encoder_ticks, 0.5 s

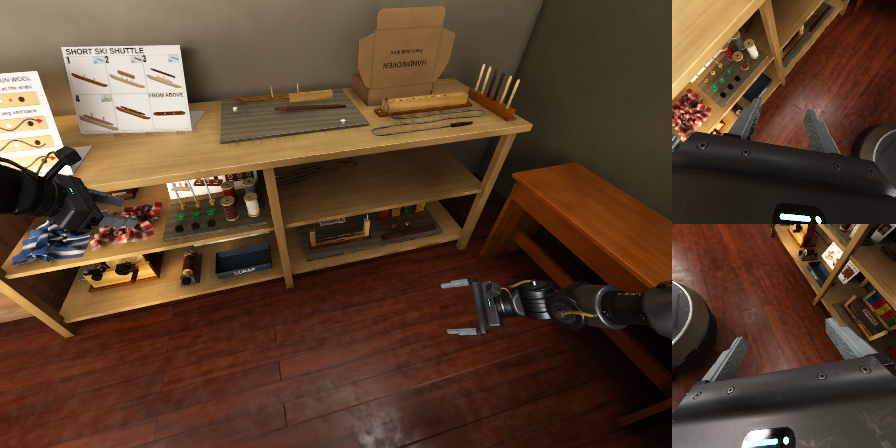R joints 59 55 -117 71 8 36 -150, 515 -359 617, 32 76 -57, 92 -12 36, 110. L joints 74 60 -61 87 -63 0 -125, 651 397 916, 54 -39 -74, -77 -59 -25, 60. Torso joints 630. Base. Camera 127 -10 1331, 72 -8 -69, -10 -99 0
2721,2679,721,2860,2135,2457,344,110,2894,2727,1351,3034,1326,2049,630,60,630,0,0,2048

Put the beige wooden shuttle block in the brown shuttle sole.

2722,2676,721,2859,2133,2456,345,110,2893,2727,1351,3030,1326,2052,627,60,630,113,9,2149
